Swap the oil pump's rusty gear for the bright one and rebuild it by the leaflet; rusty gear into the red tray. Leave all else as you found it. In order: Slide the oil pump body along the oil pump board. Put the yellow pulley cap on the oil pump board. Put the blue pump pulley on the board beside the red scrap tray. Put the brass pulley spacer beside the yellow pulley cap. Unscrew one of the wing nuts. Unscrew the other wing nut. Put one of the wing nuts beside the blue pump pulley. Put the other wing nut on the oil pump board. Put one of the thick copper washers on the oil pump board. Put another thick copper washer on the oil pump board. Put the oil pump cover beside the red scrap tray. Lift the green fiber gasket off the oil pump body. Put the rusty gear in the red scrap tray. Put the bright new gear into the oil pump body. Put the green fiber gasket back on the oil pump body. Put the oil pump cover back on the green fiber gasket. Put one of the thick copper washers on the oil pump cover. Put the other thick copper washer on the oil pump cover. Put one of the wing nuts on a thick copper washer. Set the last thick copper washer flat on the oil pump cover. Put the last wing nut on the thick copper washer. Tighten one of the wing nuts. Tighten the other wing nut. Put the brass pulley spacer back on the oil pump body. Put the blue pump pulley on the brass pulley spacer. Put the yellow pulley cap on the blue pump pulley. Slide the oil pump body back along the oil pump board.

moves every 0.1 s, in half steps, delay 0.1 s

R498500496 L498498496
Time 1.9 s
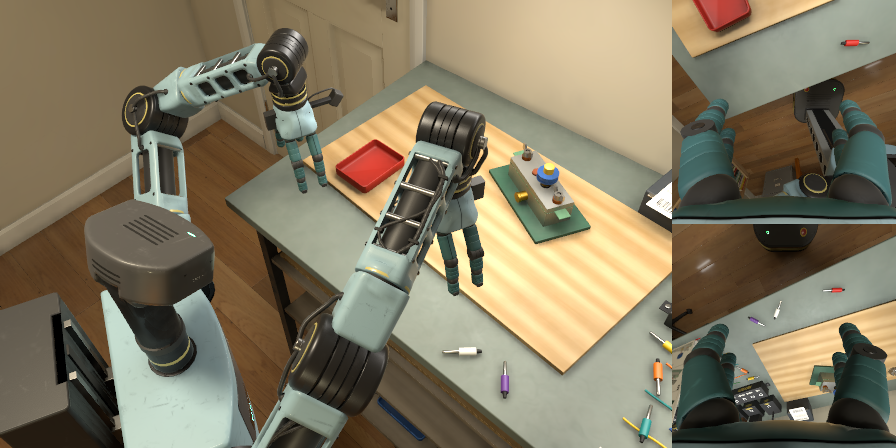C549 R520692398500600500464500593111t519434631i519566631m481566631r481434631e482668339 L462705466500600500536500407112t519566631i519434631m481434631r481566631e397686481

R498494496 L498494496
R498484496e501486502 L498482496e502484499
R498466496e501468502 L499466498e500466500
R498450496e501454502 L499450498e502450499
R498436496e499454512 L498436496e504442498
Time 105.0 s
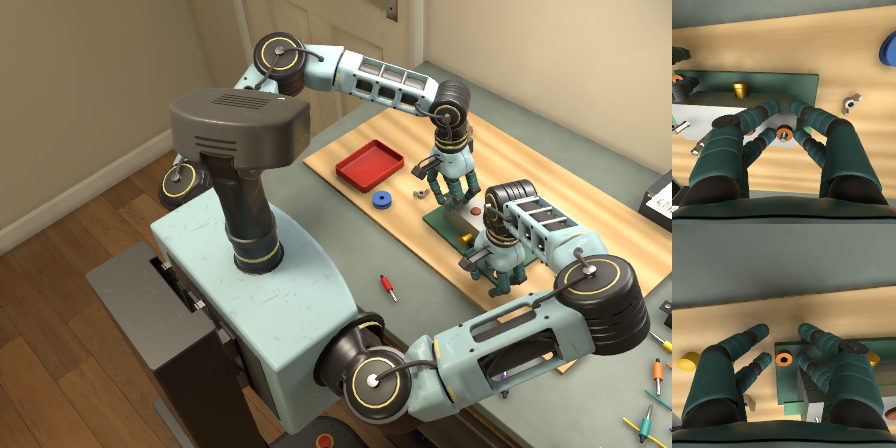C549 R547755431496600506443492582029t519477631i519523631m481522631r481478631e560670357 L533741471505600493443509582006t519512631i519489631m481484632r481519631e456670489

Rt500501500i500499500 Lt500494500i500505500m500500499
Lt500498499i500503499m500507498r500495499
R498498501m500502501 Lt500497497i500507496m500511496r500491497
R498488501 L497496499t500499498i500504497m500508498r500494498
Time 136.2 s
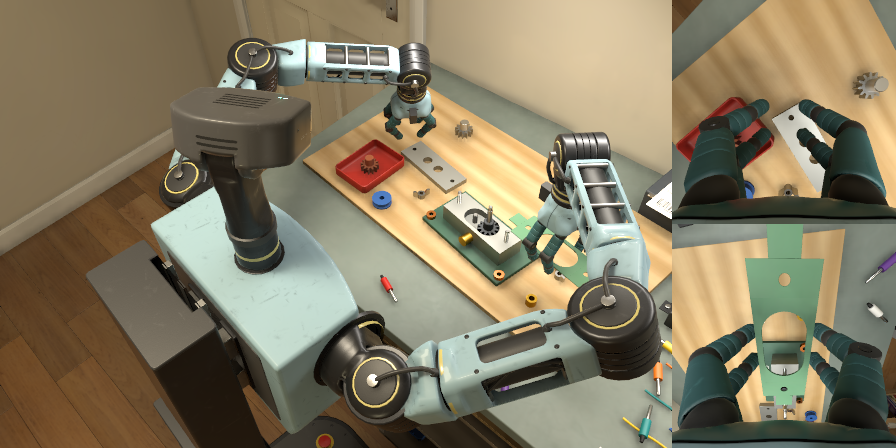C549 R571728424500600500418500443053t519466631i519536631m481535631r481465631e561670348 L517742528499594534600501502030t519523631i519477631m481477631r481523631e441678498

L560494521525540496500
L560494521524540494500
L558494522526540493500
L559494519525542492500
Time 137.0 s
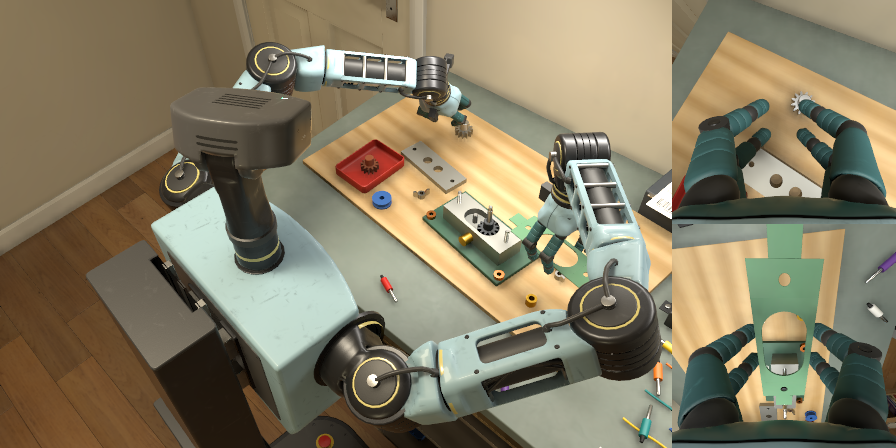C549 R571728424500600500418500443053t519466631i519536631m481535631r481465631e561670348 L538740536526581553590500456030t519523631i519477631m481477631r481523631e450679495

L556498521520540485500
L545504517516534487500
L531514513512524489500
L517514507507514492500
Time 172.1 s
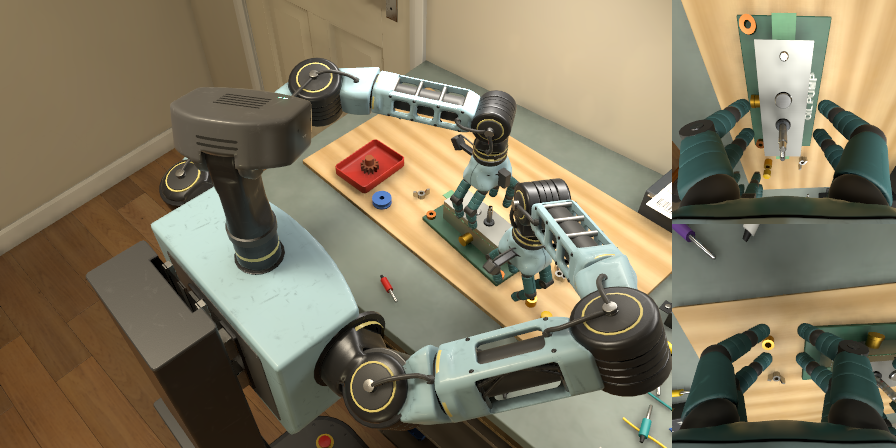C549 R555743420495600507443491582028t519478631i519522631m481522631r481478631e560666342 L546738460500600500582500557070t519543631i519457631m481457631r481543631e472677478

R491492509 L497482499t500487500i500512500m500512500r500488500
R481484521499500498500 L496462500
R471476540 L492444502500494500500t500488500i500512500m500512500r500488500
R463470550 L487436505498484501500t500488500i500512500m500512500r500488500
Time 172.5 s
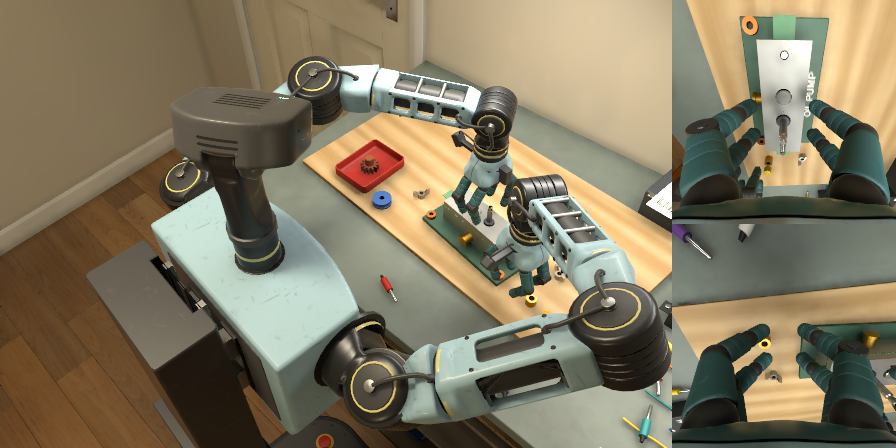C549 R553741422495600507443492582028t519478631i519522631m481522631r481478631e560665343 L546735460500600500582500557049t519532631i519466631m481466631r481534631e472676478

R465478550 L481450507498472501500t500498500i500503500m500503500r500497500
R469492541 L476470510498464501500t500493499i500511498m500511498r500489498
R480524526 L471488510498458501500t500499500i500502500m500502500r500498500
R488548515 L470498511499454503500t500492498i500511497m500511497r500489497
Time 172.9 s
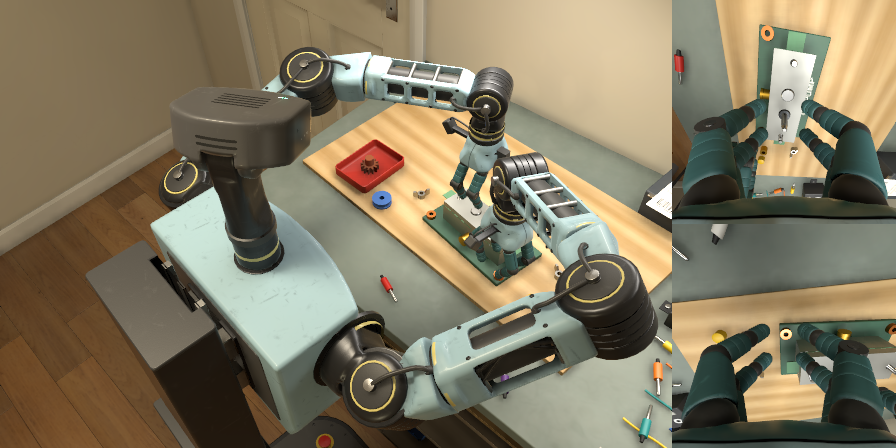C549 R548739429496600506443492582028t519478631i519522631m481522631r481478631e558663352 L544727462500600499572501570032t519524631i519476631m481476631r481524631e469672479

R494556505 L470504511497452504500t500499501i500501501m500502501r500499501
R496548502 L470508511497452504500t500495499i500508498m500508498r500492498
R497530499 L468510512496452502500t500501501i500499501m500499501r500501501
L468510512498452501500t500502501i500498501m500497501r500502501
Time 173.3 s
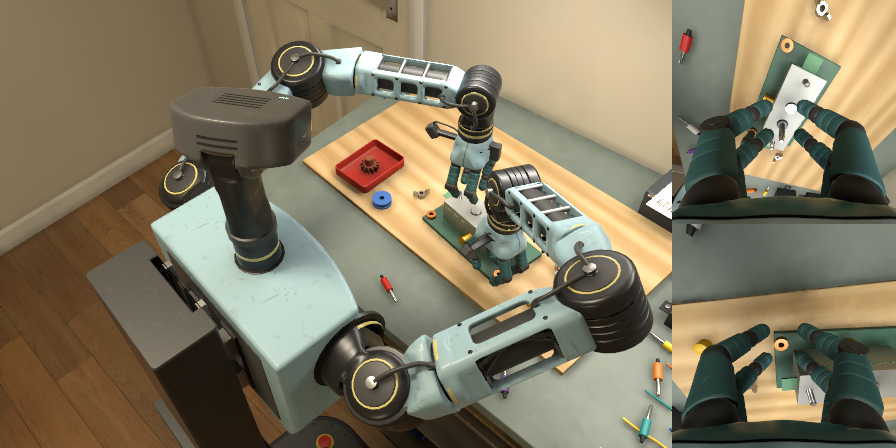C549 R547748431495600507443492582028t519478631i519522631m481522631r481478631e559667356 L538728464499600498546502589021t519519630i519482630m481482630r481518630e464671484

L467512510498452501500r500504501
L467514510496452502500t500501500
R499498498 L468514512496452502500m500499500
L470514511496452502500i500499500e472496516
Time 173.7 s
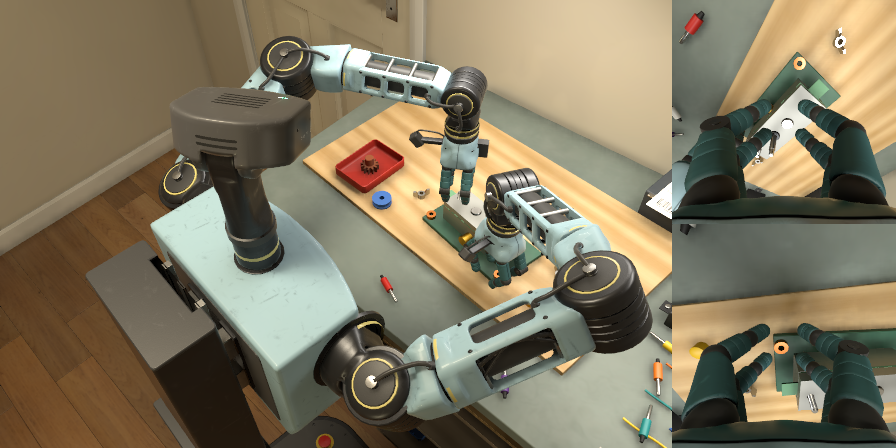C549 R547748431495600507443492582028t519478631i519522631m481522631r481478631e559667356 L533730466499600496519504598027t519522631i519479631m481478631r481522631e459671487

L470514511498452501500
L470514511497452499500
L469514509497452499500
L468514512496452500500
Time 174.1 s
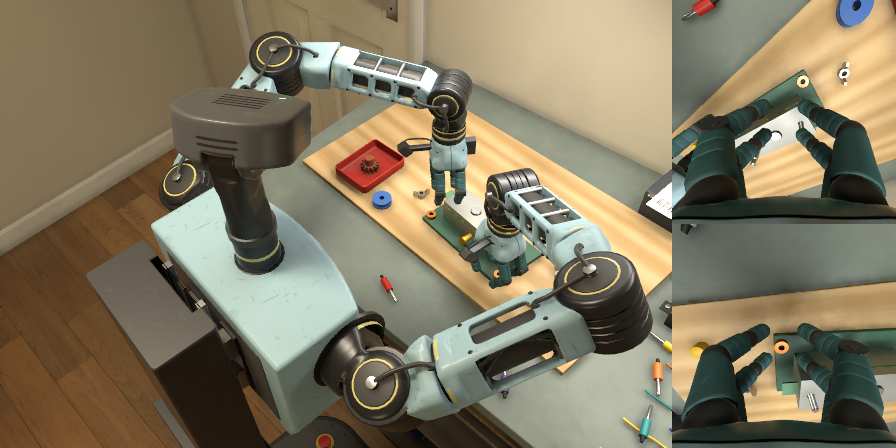C549 R547748431495600507443492582028t519478631i519522631m481522631r481478631e559667356 L529733467501600495494505600027t519522631i519478631m481478631r481522631e455670490

L468514512496452500500
L470514511496454500500
L471516510498454501500
L471522510498456501500
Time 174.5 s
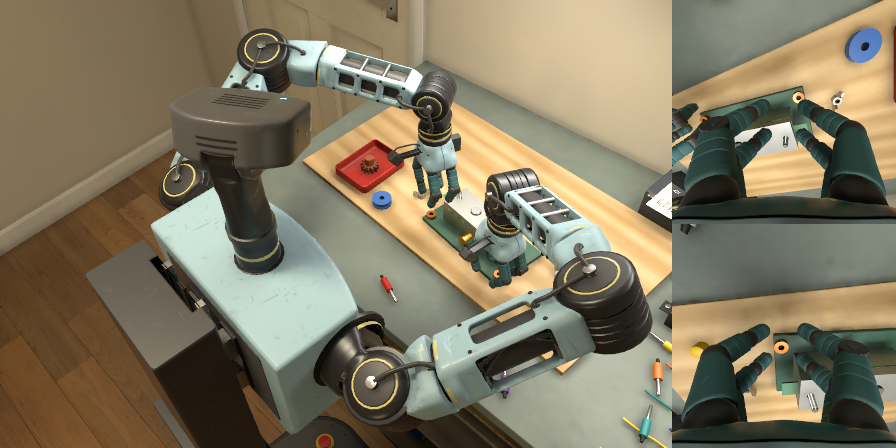C549 R547748431495600507443492582028t519478631i519522631m481522631r481478631e559667356 L524735470503600493467507594027t519522631i519478631m481478631r481522631e449670493

L473538509498458501500
L477556507497464499500
L484560504
L491556500500488500500
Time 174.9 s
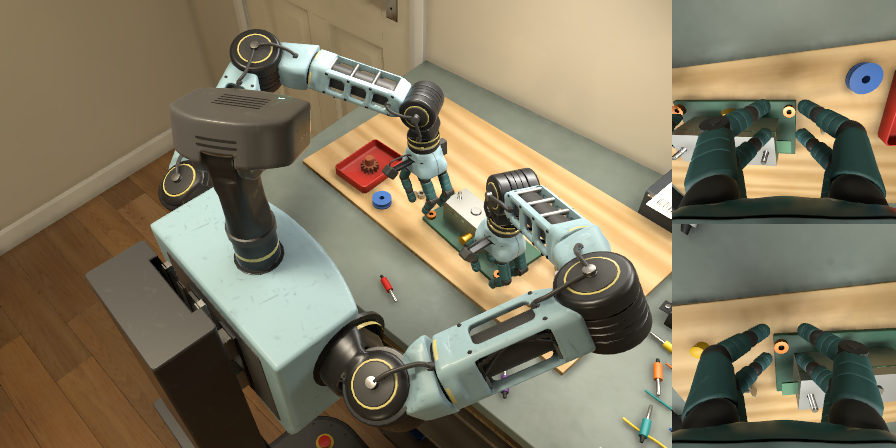C549 R547748431495600507443492582028t519478631i519522631m481522631r481478631e559667356 L520744471505600493444509583027t519522631i519478631m481478631r481522631e445673496

L496536500
L497518499
hold
hold
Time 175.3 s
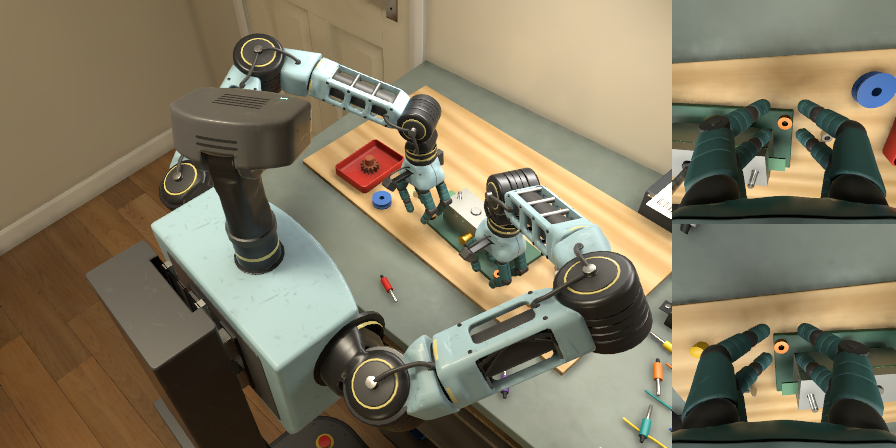C549 R547748431495600507443492582028t519478631i519522631m481522631r481478631e559667356 L519749471504600493443508581027t519522631i519478631m481478631r481522631e445675496

hold
hold
L499498498
L501498497
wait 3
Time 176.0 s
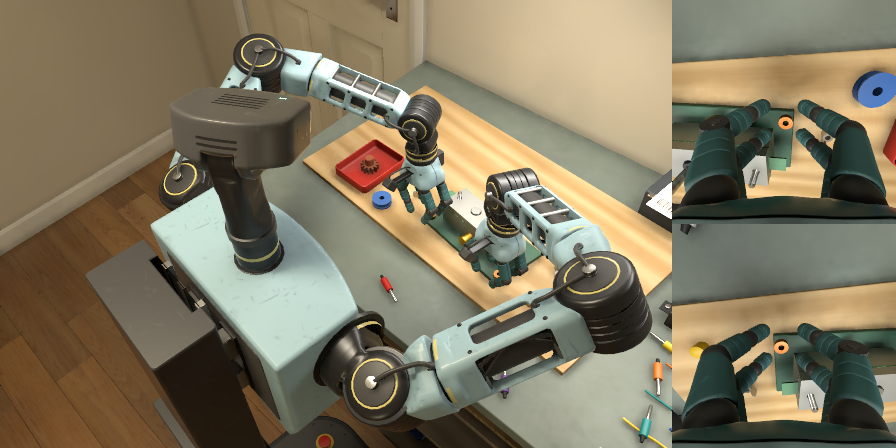C549 R547748431495600507443492582028t519478631i519522631m481522631r481478631e559667356 L519748471505600493443508582027t519522631i519478631m481478631r481522631e445675496

R499508498500498500500 L497510499
R501518497 L497518499499502498500
R501528497 L497528499
R501530497 L498530501
R501528497 L500528500502500499500
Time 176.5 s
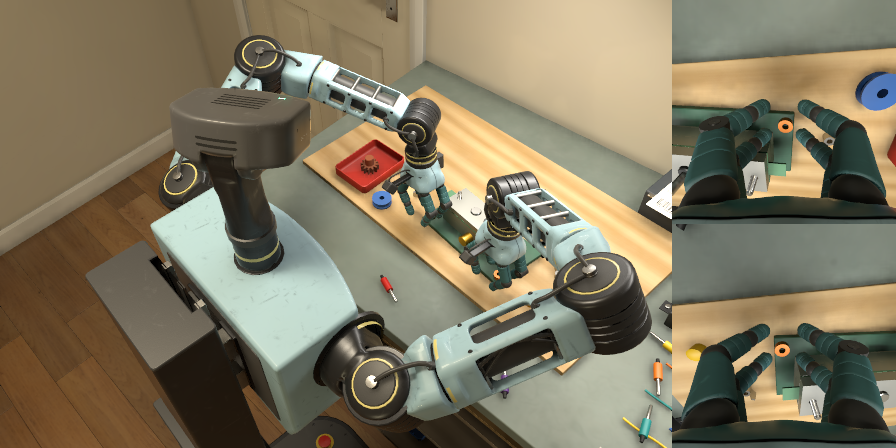C549 R547751431495600507443492582028t519478631i519522631m481522631r481478631e560669356 L519752471505600493443509582027t519522631i519478631m481478631r481522631e446676496

R499522498 L499522498
R499514498
L497506499
hold
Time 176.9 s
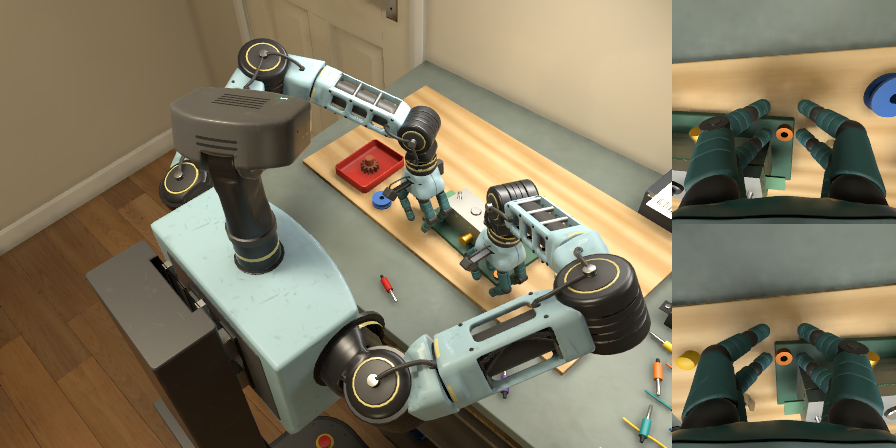C549 R548755431495600507443492582028t519478631i519522631m481521631r481478631e560670357 L520755471505600493443509582027t519522631i519478631m481478631r481522631e446677496

Rt500504500i500495500m500496500r500505500 Lt500495500i500505500m500504500r500496500
hold
Rt500504500i500495500 Lt500495500i500505500r500496500
Rt500504500i500495500r500505500 Lt500495500i500505500r500496500
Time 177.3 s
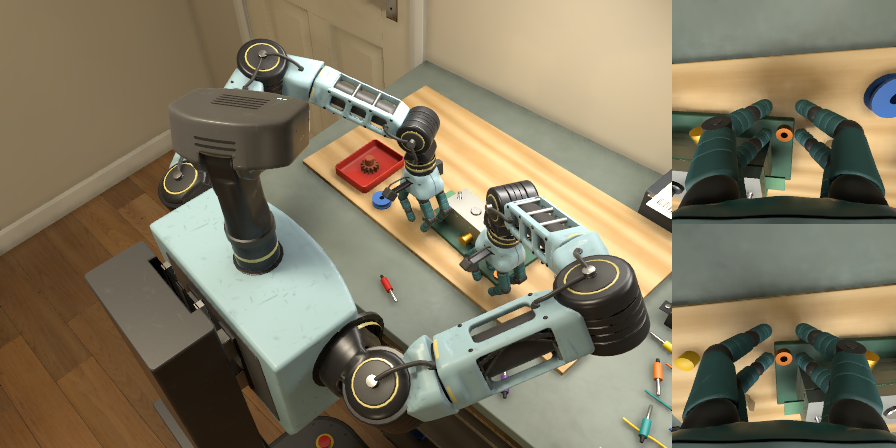C549 R548755431495600507443491581022t519481631i519519631m481521631r481481631e560670357 L519755471506600493443509582021t519518631i519481631m481478631r481519631e446677496

Rt500504500i500495500r500505500 Lt500495500i500505500m500504500r500496500
Rt500504500i500495500m500496500r500502500 Lt500495500i500505500r500496500
Rt500504500i500495500m500501500r500499500 Lt500495500i500505500m500499500r500501500
Rt500504500i500495500 Lt500495500i500505500
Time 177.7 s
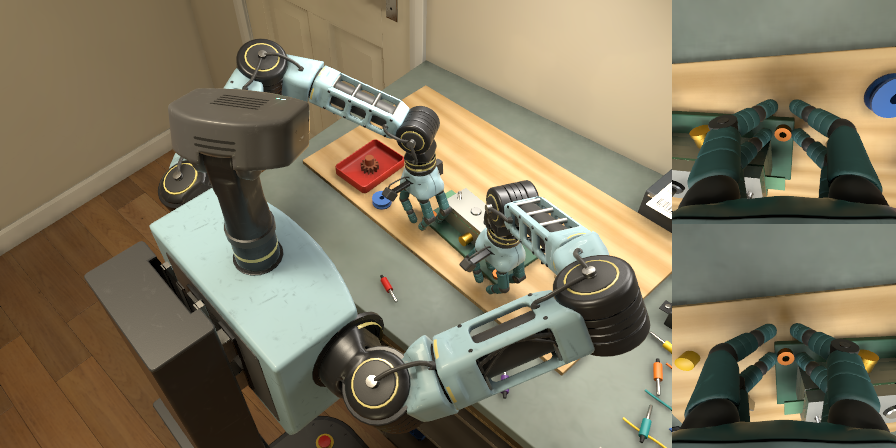C549 R548755431495600508443491581011t519485631i519513631m481521631r481484631e560670357 L519755471506600493443509582009t519512631i519487631m481479631r481517631e446677496

Rt500504500i500495500 Lt500495500i500505500
Rt500504501i500495500 Lt500495500i500505500
Rt500504501i500495500m500501501 Li500505500m500499501
Rt500505500m500502501 Lt500498499i500504498m500504500r500494499
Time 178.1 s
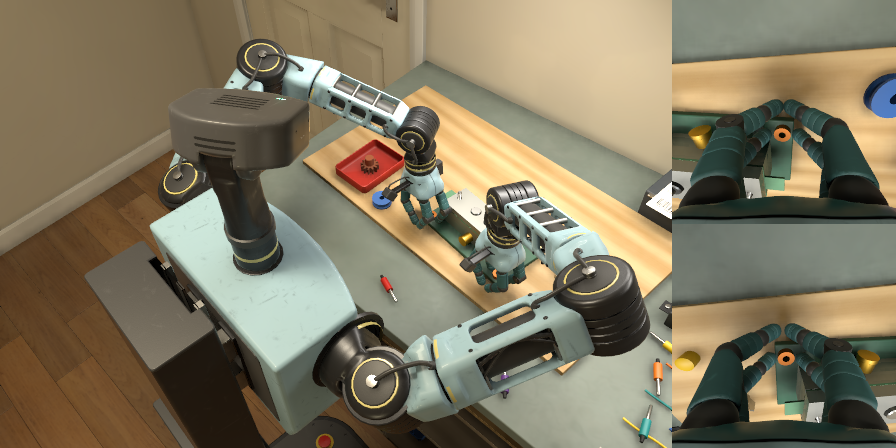C549 R548755431495600507443491581001t519490631i519508631m481522630r481483631e560670357 L519755471506600493443509582000t519506631i519492631m481478630r481518631e446677496

Rt500502499i500497499m500499500r500504499 Lt500497498i500506497m500506499r500493498
Rt500506497i500491496m500492498r500510497
Rt500504498i500494497m500494499r500507498 Li500505498
Lr500496499
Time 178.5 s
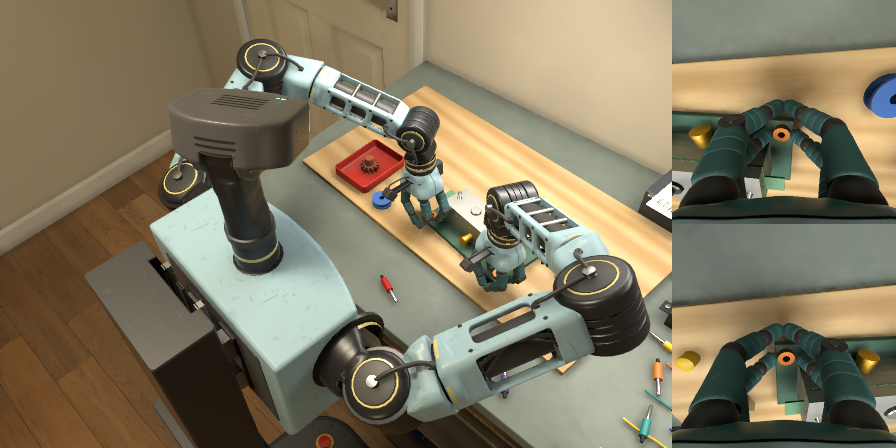C549 R548755431495600507443491582000t519493631i519506631m481521630r481485631e560670357 L519755471506600493443509582000t519506631i519493631m481480630r481514630e446677496

hold
hold
hold
Rt500503499 Li500504498
hold
Rt500502499i500495498
hold
Lt500498499
Ri500496498
Li500504498
hold
hold
hold
hold
hold
hold
Lt500498499
Li500503498
hold
Rt500502499
hold
hold
hold
hold
Ri500497498
hold
Rt500502499
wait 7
L499502498
R497498499 L499498498
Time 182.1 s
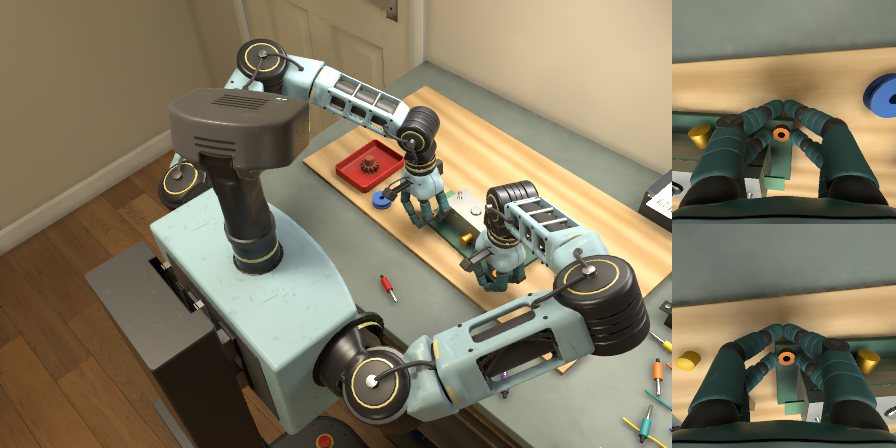C549 R548755431496600507443492582000t519493631i519506630m481520630r481486630e560670357 L519755472506600493443509582000t519506630i519493630m481480630r481514630e446677496

R497492499 L499492498
R497482499 L499482498e501488497
R497468499m500497500 L497468499e498482496
R496442497 L496444497
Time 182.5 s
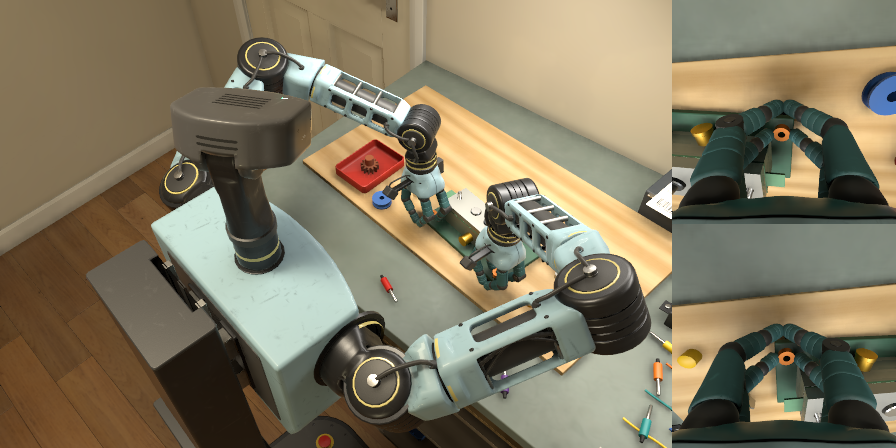C549 R548753431495600507443492582000t519493631i519506630m481519630r481487630e560670357 L520753472505600493443508582000t519506630i519493630m481481630r481514630e446677496

R498420501e488466490 L499420498
R506408517 L517406498
R513410538 L537408497
R521430559 L559428497
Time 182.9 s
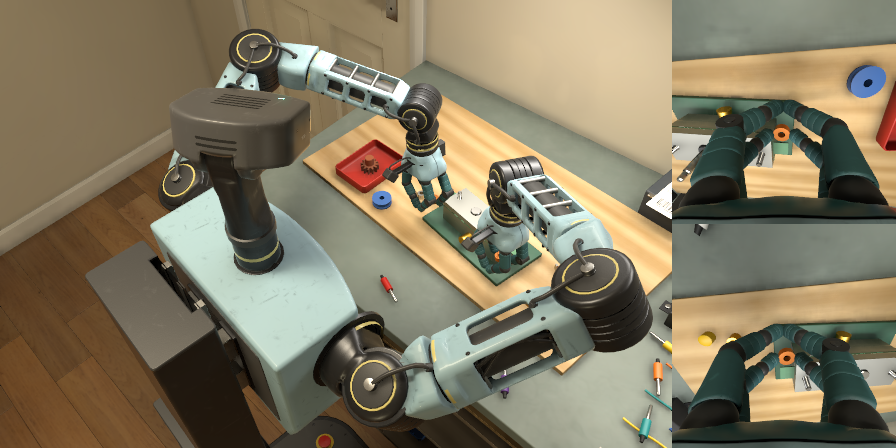C549 R548740432495600507443492582000t519493631i519506630m481520631r481487630e558665355 L521740471506600494443508582000t519506630i519493630m481481630r481514630e445672495

R524452569 L572452495
R520484557 L559484497
R511506535 L537506497
R503514514 L514512497
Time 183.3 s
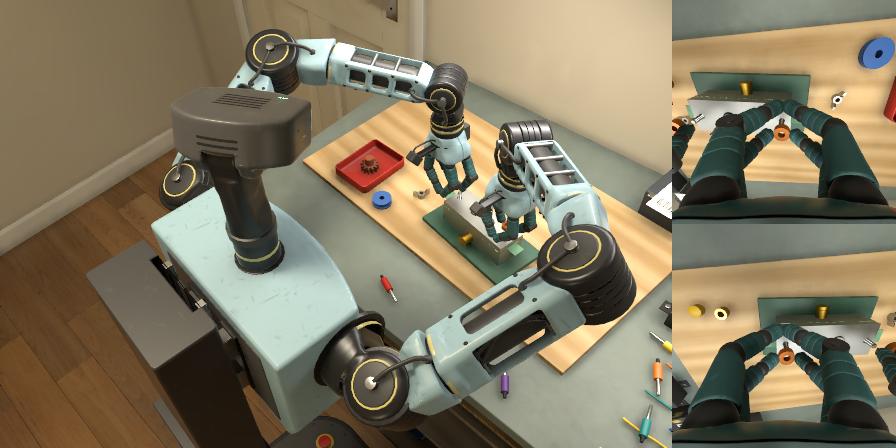C549 R552733443495600506443492582000t519493631i519506630m481520631r481487630e556663363 L532733471504600493443508582000t519506630i519493630m481481630r481514630e453669490

L503508496
hold
hold
hold
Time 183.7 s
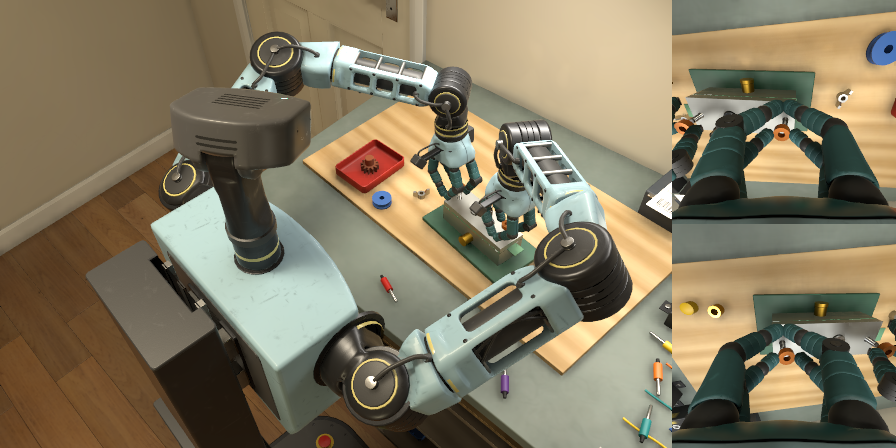C549 R552735444495600507443492582000t519493631i519506630m481520631r481487630e555665365 L533735471505600493443508582000t519506630i519493630m481481630r481514630e455670490

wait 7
R498502496 L498502501
R499506494500502500500 L497508504
R498512492 L497512504
R499516494 L498516501
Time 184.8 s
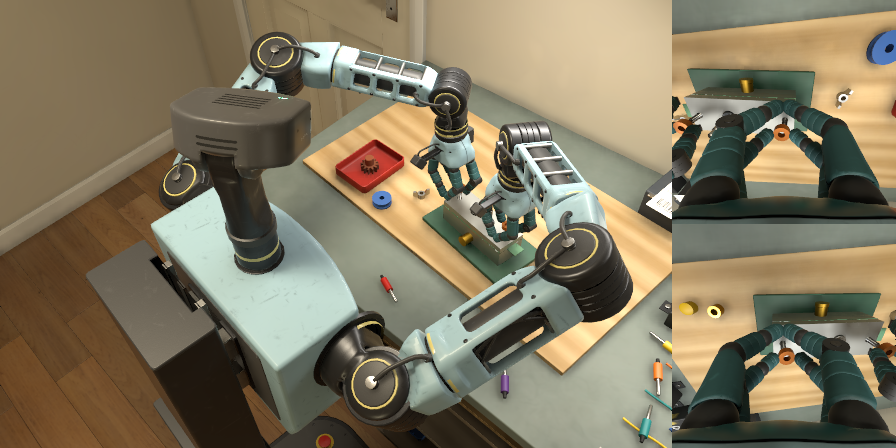C549 R552735444495600507443492582000t519493631i519506630m481520631r481487630e556665365 L533735471505600493443508582000t519506630i519493630m481481630r481514630e455671490

R500520496 L497520499
R499522498 L496524497
R499522498 L497522499
R497520499t500501499m500497499 L499518498i500503499
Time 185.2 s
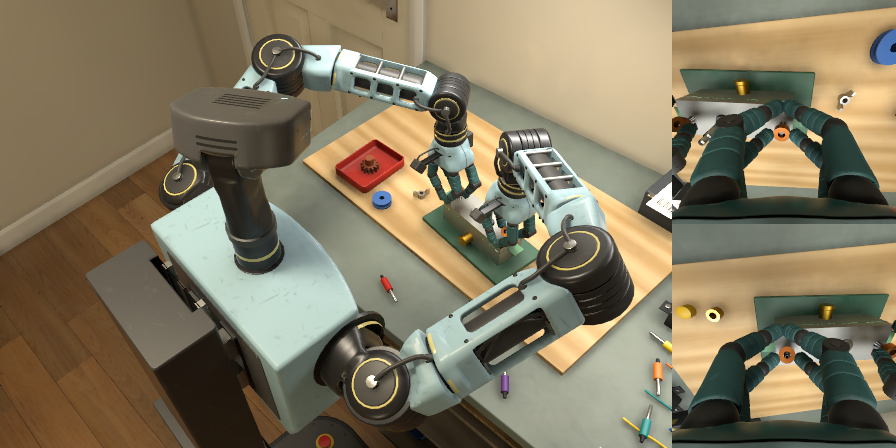C549 R553738443495600507443492582000t519493631i519506630m481519631r481488630e556666365 L533739472505600493443508582000t519506630i519493630m481481630r481514630e455672490

Rt500497500i500502500m500498499r500500499 L499510498t500503500i500499500m500502500r500499500
Rt500489501i500511501m500500499r500495501 Lt500512501i500490501m500499501r500505501
Rt500485501i500517501m500504501r500490502 Lt500516501i500485501m500498501r500508501
Rt500488500i500515500r500491501 L497500499t500513500m500498500r500508500
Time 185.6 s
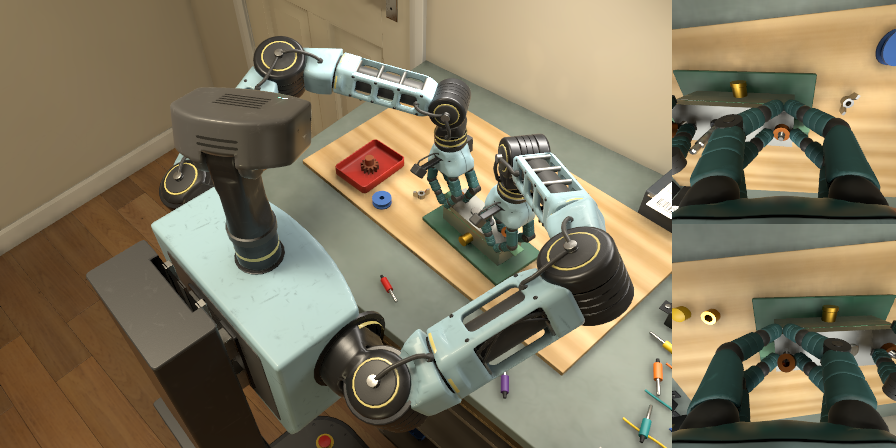C549 R553741443495600507443492582003t519489631i519508631m481518630r481487630e556667365 L533741472505600493443508582003t519510631i519490630m481480631r481515631e456673490

Ri500509500 Lt500507500i500492500m500498500r500505500
Lr500502500
Ri500501500
R499498498 L499496498t500499500i500501500
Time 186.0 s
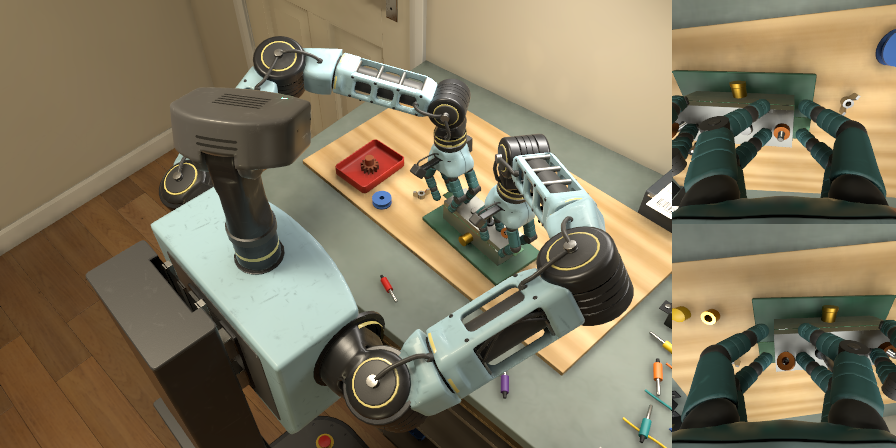C549 R552741443495600507443492582029t519477631i519523631m481522631r481478631e556667365 L533741472505600493443508582029t519523631i519478631m481478631r481522631e455673490

R499488498t500501500 L499486498i500501500
R499474498i500499500 L499474498
R497466499 L496466497
R496464497 L496464497
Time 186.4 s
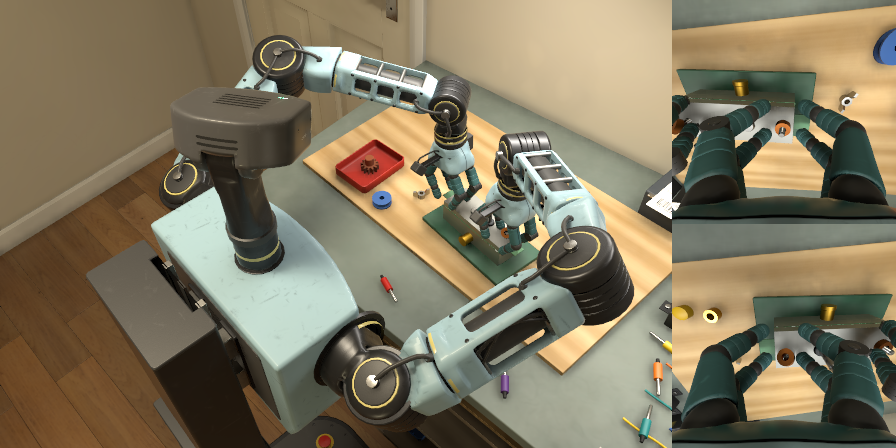C549 R553739443495600507443492582028t519477631i519522631m481522631r481478631e556666365 L533739472505600493443508582027t519522631i519478631m481478631r481522631e455673490

R497474499 L497474499
R499486498
hold
hold
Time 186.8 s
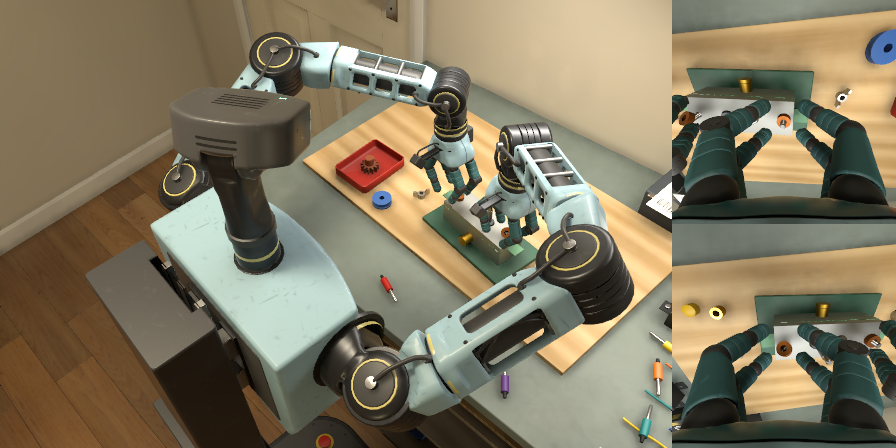C549 R552735443495600507443492582028t519478631i519522631m481522631r481478631e556665364 L533735472505600493443508582027t519522631i519478631m481478631r481522631e455671490

hold
hold
R507492492499492498500t500501500 L491494505501508502500m500501500
R518488486499482498500 L484488513501516502500
R535488480498470496500 L474488524504530503500
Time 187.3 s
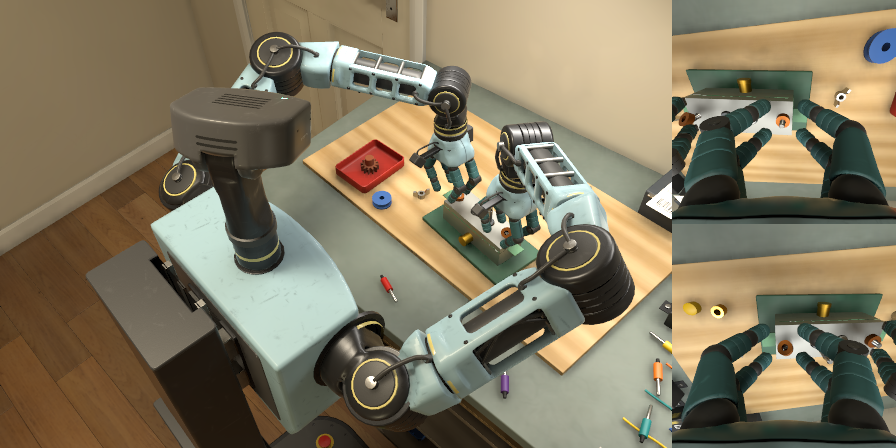C549 R553734443496600506441492581027t519478631i519522631m481522631r481478631e556665364 L532735472505600493445508583027t519522631i519478631m481478631r481522631e455671490

R544494473498460496500 L466492535504540503500
R552502469495454496500 L462500540504546503500
R552508469495454496500 L461506542504546503500
R546512472497458495500 L463512537505542502500
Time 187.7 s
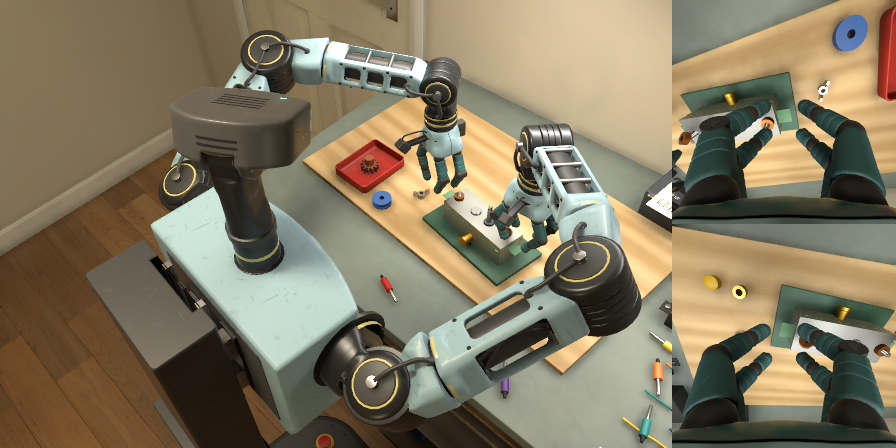C549 R561734438496600504424494565027t519479631i519522631m481522631r481478631e557666361 L527734478502600494465506594027t519522631i519478631m481479631r481522631e451671492

R541518475498462496500 L465518533505540502500
R543528474498462496500 L467526533505540502500
R548536471497458495500 L465536536505542502500
R553548468497454495500 L464548539504544500500
